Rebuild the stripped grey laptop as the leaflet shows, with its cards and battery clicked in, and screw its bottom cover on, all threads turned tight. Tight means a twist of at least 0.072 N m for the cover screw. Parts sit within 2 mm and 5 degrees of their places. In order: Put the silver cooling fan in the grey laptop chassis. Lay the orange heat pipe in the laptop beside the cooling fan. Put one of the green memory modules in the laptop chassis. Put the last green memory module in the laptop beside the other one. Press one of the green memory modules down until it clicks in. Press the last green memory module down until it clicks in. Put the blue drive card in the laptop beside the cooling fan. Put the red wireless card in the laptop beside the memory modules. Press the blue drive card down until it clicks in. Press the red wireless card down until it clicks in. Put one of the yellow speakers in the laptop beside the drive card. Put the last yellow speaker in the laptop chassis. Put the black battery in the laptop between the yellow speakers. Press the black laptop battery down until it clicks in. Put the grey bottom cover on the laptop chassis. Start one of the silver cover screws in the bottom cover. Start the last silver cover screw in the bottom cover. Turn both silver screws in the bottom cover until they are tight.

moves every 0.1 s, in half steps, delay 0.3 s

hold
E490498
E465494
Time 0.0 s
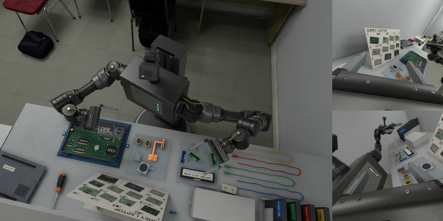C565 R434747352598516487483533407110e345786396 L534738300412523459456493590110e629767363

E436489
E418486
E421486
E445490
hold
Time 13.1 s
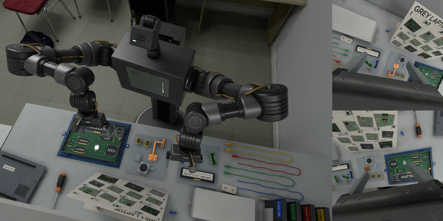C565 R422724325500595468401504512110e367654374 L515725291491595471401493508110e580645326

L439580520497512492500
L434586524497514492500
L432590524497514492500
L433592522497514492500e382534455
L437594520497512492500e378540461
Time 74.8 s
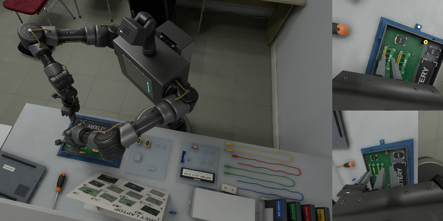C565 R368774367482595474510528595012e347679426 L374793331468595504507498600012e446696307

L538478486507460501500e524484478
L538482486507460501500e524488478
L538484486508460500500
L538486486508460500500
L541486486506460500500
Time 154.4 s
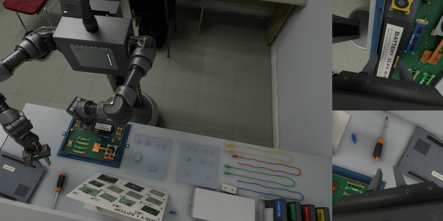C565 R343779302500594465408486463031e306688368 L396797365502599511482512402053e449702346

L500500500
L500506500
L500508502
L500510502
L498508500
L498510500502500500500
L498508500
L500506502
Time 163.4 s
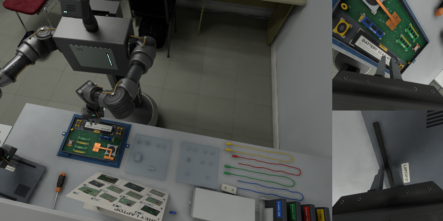C565 R290801313500600500470500405023e297707370 L394784364477595478408471472013e452688347

hold
R500500500500500500477
hold
hold
hold
hold
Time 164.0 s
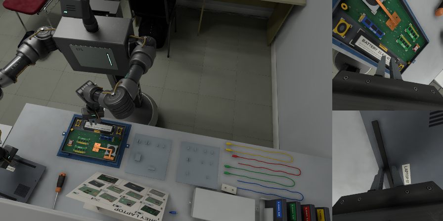C565 R290803313500600500470500405019e297709370 L394784364477595478408471472013e452688347

hold
R502484502 L513490490500496500500
R504466503 L526480479500490500500
R517440506 L544468467500484500500e550464498
R532426514 L561458456500480500500
R556432530498498500500 L574450447500476500500
R574448546 L580448442500474500500
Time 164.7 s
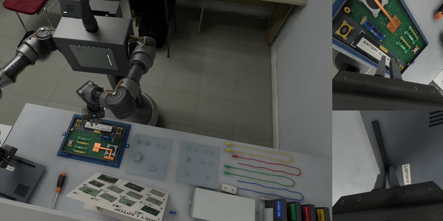C565 R290801313500600501470501405011e296707370 L396783362478595478409471470013e455687347

R589464554500496500500 L581450440500474500500
R596474559500496498500 L581454438500474498500
R600480565500496498500 L578464440500476498500
R605482566500496498500 L572470445500478500500e573480520
R602484564500496500500 L565476452498480500500
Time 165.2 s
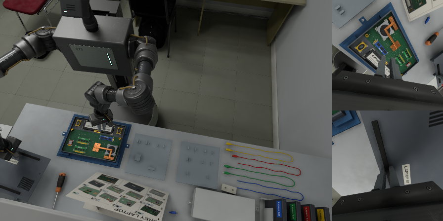C565 R304787321499600500471500404011e290694376 L414771349482595474417471452013e476677348

R604486562500496500500 L556480459498482500500
R604488558500496500500 L546486466498486500500
R605488554500496500500e546472476 L537488471500490500500
R607492552500496500500e561470471 L528492479500492500500
R606494548500496500500e567480468 L519494488500494500500
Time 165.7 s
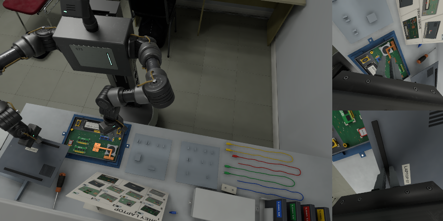C565 R329783337500600500474500403011e290691377 L430764336488595471427471438013e494673352

R610500541500494500500e574496463 L511496493
R611504533e582500462
R612510525500496498500
R613512519500496498500
R609514515500496500500
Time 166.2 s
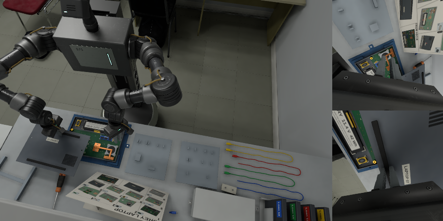C565 R356781349499600500477500403011e304687369 L437762331489595470431471433013e500673354

R600516514
R584520512498498500500
R566524512498498498500
R548528512
R534530512
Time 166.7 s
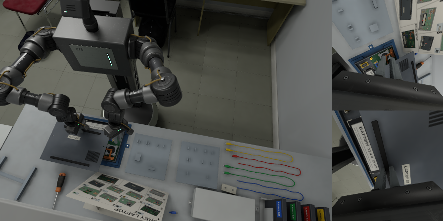C565 R382784354499600501480501402011e328690361 L437762331489595470431471433013e500672354

R519528508
R506520503
R500512500
hold
hold
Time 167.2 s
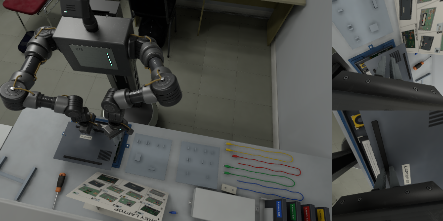C565 R394791357500600501481501402011e339696359 L437762331489595470431471433013e500672354

hold
hold
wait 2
R504502516498498500500
R506506530
R509510543
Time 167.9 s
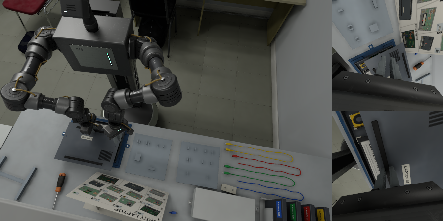C565 R394793357500600501481501402011e339697359 L437762331489595470431471433013e500673354

R510512547498500502500
R511512545
R509512539498498500500e520506500
R505512528498498500500e512504499
R502512516e510504499
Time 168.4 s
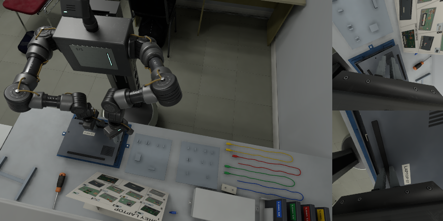C565 R396795365499600500482500402011e342699358 L437762331489595470431471433013e500673354

hold
hold
hold
hold
hold
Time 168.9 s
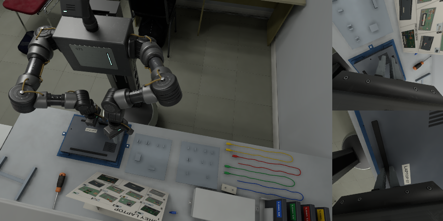C565 R397798370499600500482499402011e345701358 L437762331489595470431471433013e500672354

R500502500498502500500
R500506500
R500508500
R500506500
R500506500
R500504500
R500502500498500500500
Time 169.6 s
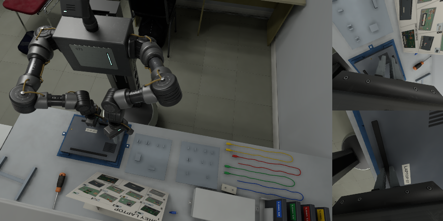C565 R397799370499600499481499402011e345702358 L437762331489595470431471433013e500672354

hold
hold
R500498500
hold
hold
hold
R500500500500500500510
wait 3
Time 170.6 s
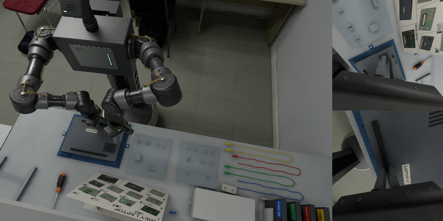C565 R397800370499600499481499402011e345703358 L437762331489595470431471433013e500672354

hold
R500486500 L497504504498508496500
R498470500500502500500 L493510509497520494500
R491450493496510498500 L490516513497530490500
R484436484492518497500 L488518516497536490500
R475434473489526495500 L486520518495538489500
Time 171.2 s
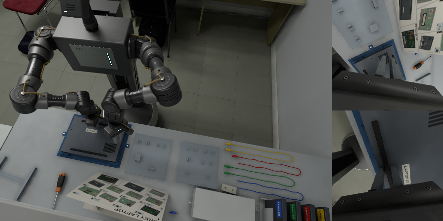C565 R397799370499600499481499402021e345702358 L437762331490595469430471435013e500672354

R466444466489534493500 L486520518495538489500
R459460461487538493500 L486518516497538488500
R459470459485538492500 L488518516497540490500
R456478455485538492500 L488520516497540490500
R454482455487538490500 L488520516495538491500e483506494
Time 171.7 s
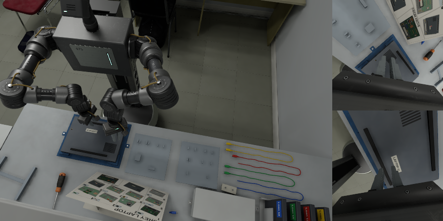C565 R392785365502600492465493407021e337691360 L434767335489594469412476459013e496675352

R450486452487538490500 L488520516495538489500
R445490446487538490500 L486520518495538489500
R443494444487534491500 L486520518497538488500
R445500448489528491500e442504517 L488520518497538490500
R452502455491522493500 L488518516497540490500
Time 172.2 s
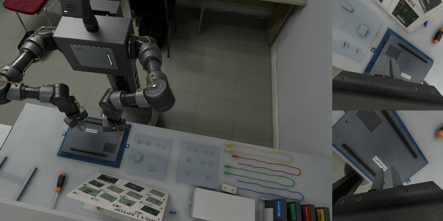C565 R381780354505598479436487424021e323688362 L431772338487594470402484492013e492677350

R459502463493516495500 L488518516495540491500
R470502471495512495500 L488518516495536491500
R480502480498510496500 L490516513497532490500
R489500489 L493512511497524492500
L495510509497518494500
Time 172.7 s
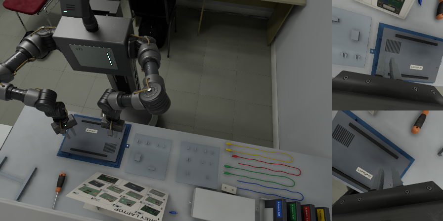C565 R369779342506595470420487442021e309689366 L427776342486595471404493526013e488681348

hold
L498502502500504500500
L500500500
hold
R500500500
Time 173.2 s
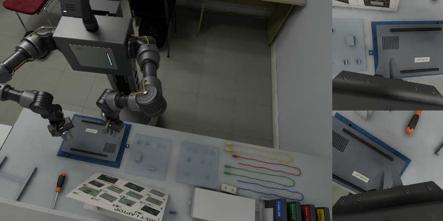C565 R366780339506595469417488446021e306690367 L426779345486595471410500544013e485683347

B500500501
B499500507
B497500516
B495500527
B493500536
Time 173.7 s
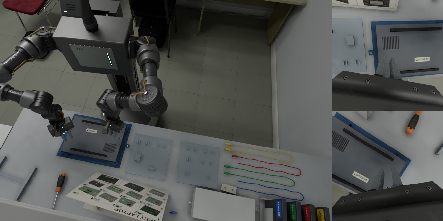C565 R366780339506595469417488446021e306690367 L426779345485595472410499544013e485683347

R504498502 L504500502 B492500545
B491500553
R502500500 L502500502 B490499560
B488499565
B487499570
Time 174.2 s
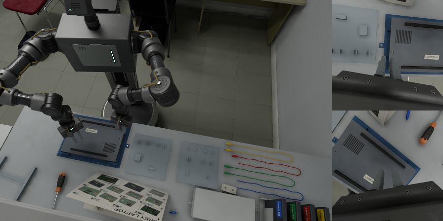C565 R382780338510595470425488435021e317690359 L441779351489595470405499532013e498683358

R502498502 L502498502 B487499574
B486499578
B485499580
B485499581
B486499581
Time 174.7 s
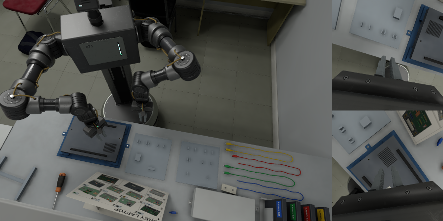C565 R416780341518595474444488418021e347690346 L469779370497595468400499506013e521683390

B486499579
B486499575
B487499571
B488499566
B489499561
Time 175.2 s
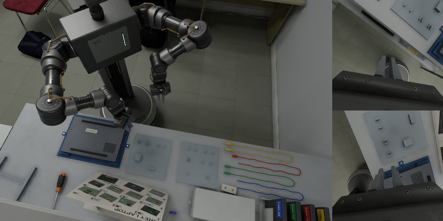C565 R452780357525595480471488405021e385690340 L494779400507595469403499476013e538683435

B490499554
B492499546
R499500499 L499500499 B494499537
R497500497 B495499529
B496500519
